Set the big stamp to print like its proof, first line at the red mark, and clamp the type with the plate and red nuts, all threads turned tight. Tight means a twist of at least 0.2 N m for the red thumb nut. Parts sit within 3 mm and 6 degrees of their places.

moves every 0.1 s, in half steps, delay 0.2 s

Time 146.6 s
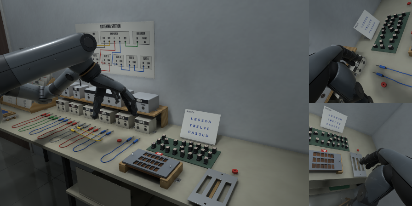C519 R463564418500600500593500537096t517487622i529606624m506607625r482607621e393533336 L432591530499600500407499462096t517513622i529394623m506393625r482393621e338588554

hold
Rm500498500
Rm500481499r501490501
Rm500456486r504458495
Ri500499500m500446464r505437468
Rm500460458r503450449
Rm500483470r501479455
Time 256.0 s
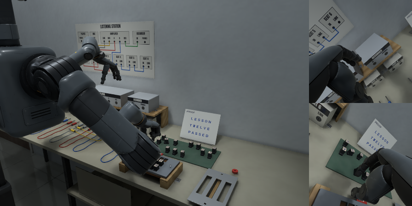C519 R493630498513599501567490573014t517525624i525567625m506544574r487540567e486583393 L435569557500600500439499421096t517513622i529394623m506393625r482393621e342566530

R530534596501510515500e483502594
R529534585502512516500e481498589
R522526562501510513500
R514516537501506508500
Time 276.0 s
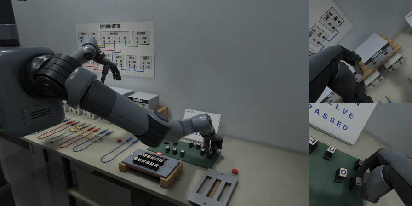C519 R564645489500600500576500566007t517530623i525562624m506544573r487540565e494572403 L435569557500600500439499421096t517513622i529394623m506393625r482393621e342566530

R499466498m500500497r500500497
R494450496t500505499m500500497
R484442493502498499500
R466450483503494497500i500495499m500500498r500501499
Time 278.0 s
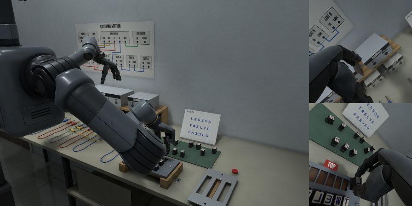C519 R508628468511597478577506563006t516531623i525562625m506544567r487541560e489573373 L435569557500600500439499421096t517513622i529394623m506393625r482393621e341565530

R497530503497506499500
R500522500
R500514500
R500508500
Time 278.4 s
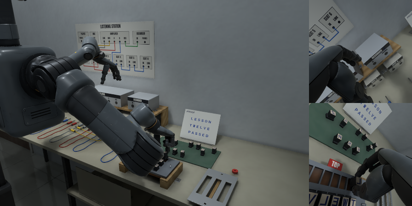C519 R507633469510597476580506560006t517530623i525562625m506544567r487541559e487577375 L435569557500600500439499421096t517513622i529394623m506393625r482393621e341565530

R498504505
R498502505503500501500e504498500
R501504497515500505500e499490475
R505506490528500511500
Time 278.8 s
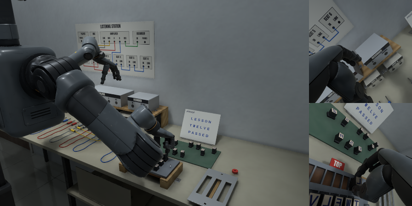C519 R507635470510597477580506560006t517530623i525562625m506544567r487541559e487577376 L435569557500600500439499421096t517513622i529394623m506393625r482393621e342566530

R507510484531500514500
R508512486527500513500
R503506492516500509500
hold
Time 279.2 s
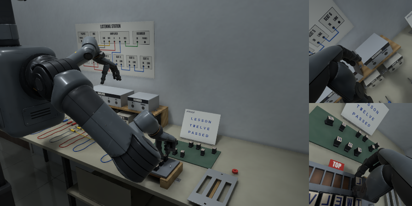C519 R508637468501600496580501561006t517530623i525562625m506544567r487541559e484574365 L435568556500600500439500421096t517513622i529394623m506393625r482393621e342566530

hold
hold
R500502500t501504499i500497499
Rt500501500i500499500
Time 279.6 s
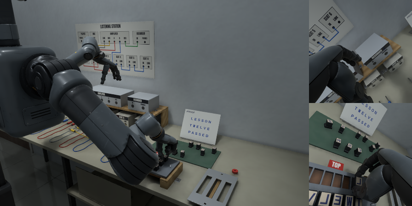C519 R508637468500600499579501561006t517530623i525562625m506544567r487541559e484573364 L435569557500600500439499421096t517513622i529394623m506393625r482393621e342566530

R501500502t500499500i500501500
Rt500499500i500501500
Rt500498500i500502500
hold
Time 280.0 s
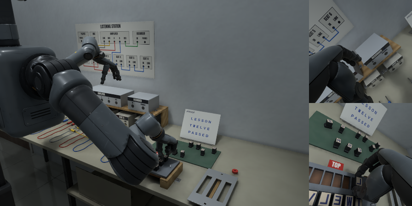C519 R508637468500600499579501561008t516529623i525563625m506544567r487541559e484574364 L435569557500600500439499421096t517513622i529394623m506393625r482393621e342566530

R500500500
Ri500501500m500500502r500500502
R501496502m500500504r500499504
R501484502i500501500m500500505r500499505
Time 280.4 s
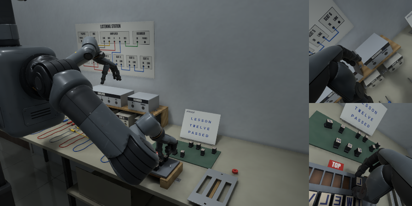C519 R508637468500600499579501561010t516527623i525565625m506544568r487541560e484574364 L435569557500600500439499421096t517513622i529394623m506393625r482393621e342566530

R503472501t500498500i500503500m500500505r500499504
R506468504498498501500m500500503
R513470512496494500500r500500502
R530480527492486501500m500500501
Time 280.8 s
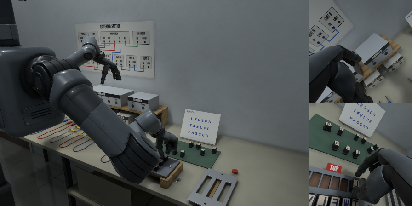C519 R509632469500600498579501561013t516526623i525567625m506544574r487540565e485572364 L435569556500600500439499421096t517513622i529394623m506393625r482393621e342566530

R546494542490480502500
R560510561492476501500e533492562
R566522571497478499500e525502572
R560534571506486500500e511518567
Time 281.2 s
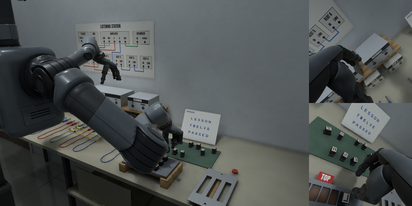C519 R518631477500600492570506571014t516526623i525568625m506544574r487540566e492570374 L435568556500600500439500421096t517513622i529394623m506393625r482393621e342566530

R546542564513496499500e496528557
R531536546513500499500
R517524528508500499500
R506514510
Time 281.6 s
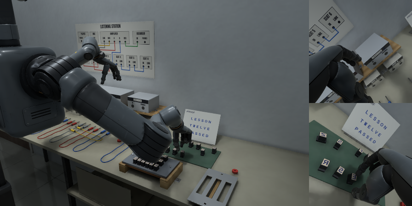C519 R529638491500600498566502575014t516526623i525568625m506544575r487540566e493574386 L435569557500600500439499421096t517513622i529394623m506393625r482393621e341565530

hold
R500500500502502499500
hold
hold
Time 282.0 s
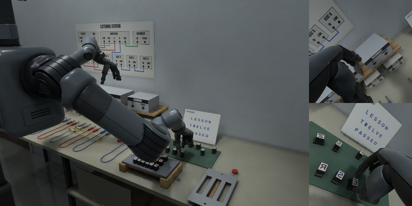C519 R530640492500600499566500575014t516526623i525568625m506544575r487540566e492575388 L435569557500600500439499421096t517513622i529394623m506393625r482393621e341566530

R503506501
R507512502
R508518503
R506522504
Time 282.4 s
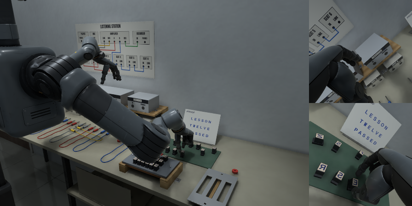C519 R530641493500600500566500575014t516526623i525568625m506544575r487540566e492576388 L435569557500600500439499421096t517513622i529394623m506393625r482393621e341566530

R503520501500502500500
R502514499
R500508500
hold
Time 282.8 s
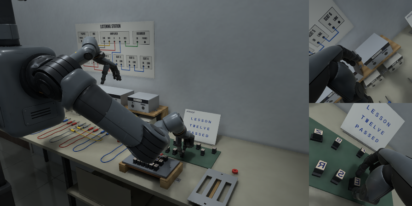C519 R531645493500600500567500574014t516526623i525568625m506544575r487540566e491577390 L435569557500600500439499421096t517513622i529394623m506393625r482393621e342566530

hold
Rt501502500i500497500
Rt501504500i500495500
hold
Rt500503500i500495500
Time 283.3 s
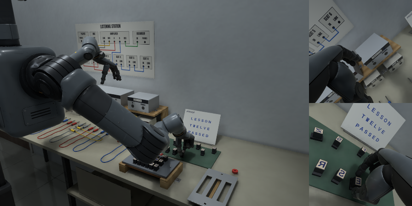C519 R531645493500600500567500574011t517527623i525565625m506544575r487540566e490577390 L435569557500600500439499421096t517513622i529394623m506393625r482393621e341566530

Rt500503500i500495500
Rt500499500i500498499
Rt501504499i500495498m500500498r500500499
Ri500496498m500500497r500500497
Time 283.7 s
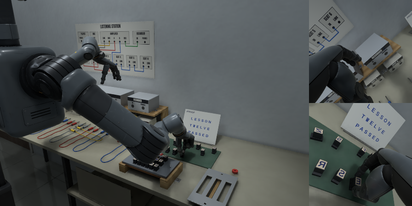C519 R531645493500600500567500574008t517529624i525562625m506544575r487540566e490577390 L435569557500600500439499421096t517513622i529394623m506393625r482393621e341566530

R500498500t501506499i500496499m500500497
R500484500m500500497r500500497
R499468498m500500497r500500497
R494450496499500498500t500504499m500500497
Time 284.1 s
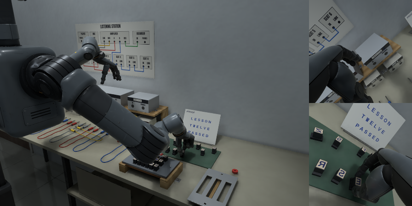C519 R531644493500600500567500574007t517530623i525562625m506544571r487540563e491577390 L435569557500600500439499421096t517513622i529394623m506393625r482393621e341566530

R488438492499504496500
R467444481494508490500i500495499m500500498r500501499
R447460467488512481500
R428470453486516480500e491504471
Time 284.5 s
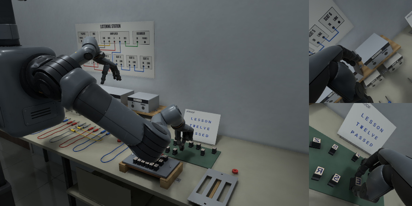C519 R528633491504600498569499572007t516530623i525562625m506544568r487540561e492574386 L435569557499600500439499421096t517513622i529394623m506393625r482393621e341566530

R418476442483516483500e492502473
R418486437481512495500
R425496439482508503500
R445504452485504506500
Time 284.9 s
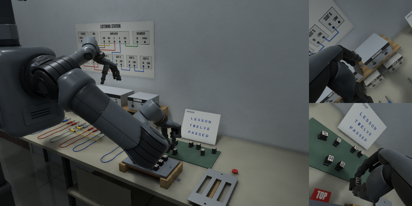C519 R512627479514598485576498565007t516530623i525562625m506544567r487541560e490575379 L435569557500600500439499421096t517513622i529394623m506393625r482393621e342566530

R464504469490502506500
R483502485
hold
hold
